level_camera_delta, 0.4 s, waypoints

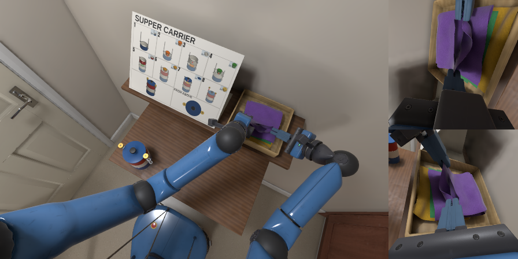R 317 651 274, -52 54 66, 40 -53 75, 2. L 205 646 320, 44 66 61, -31 74 -59, 2. Base. Camera 1037, 2 92 40, 100 -2 0

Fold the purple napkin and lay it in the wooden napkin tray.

R500500499501500499515 L500500500500500500515 B500501500
